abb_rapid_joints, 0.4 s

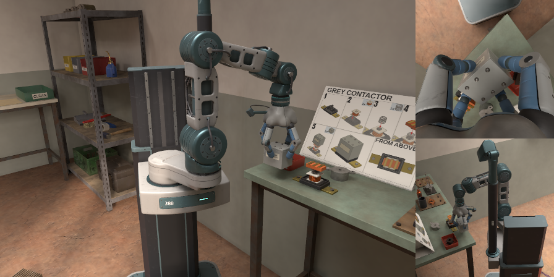R joints -34 -69 -7 121 0 66 -14, 133 367 100, 0 1 -100, -45 89 0, 51, tips 0 -35 156, 46 0 157, 0 35 157, -44 0 157. Torso joints 529. Base. Camera 1093 -85 496, -93 20 -32, 22 98 -2
MoveAbsJ [-34.4,-68.9,-7.3,121.2,0.2,65.7,-13.7], vmax, fine, tool0;
g_MoveTo 51.0;
Set_thumb [0.0,-34.8,156.5];
Set_index [45.6,0.0,157.1];
Set_middle [0.0,35.3,156.9];
Set_ring [-44.5,0.0,157.2];
Set_torso [528.6];
Set_base [0.0,0.0,0.0];

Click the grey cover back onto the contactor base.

MoveAbsJ [-34.0,-57.6,2.4,102.8,0.4,74.6,-25.6], vmax, fine, tool0;
g_MoveTo 36.0;
Set_thumb [0.0,-6.9,143.1];
Set_index [2.6,0.0,138.1];
Set_middle [0.0,-5.0,134.2];
Set_ring [-1.4,0.0,137.4];
Set_base [0.3,0.0,0.0];
